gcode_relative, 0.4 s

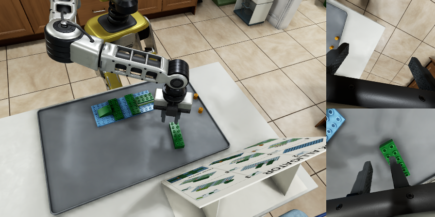R 519 -136 71, -1 0 -100, 67 74 -1, 32. L 348 247 330, 0 0 -100, 0 100 0, 110. Base. Camera 834 -446 711, -45 40 -80, 59 80 6

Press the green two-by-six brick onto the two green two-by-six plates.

T1 G91 G1 X34.1 Y0.1 Z-20.0 A-0.1 B0.1 C14.0 S31.5
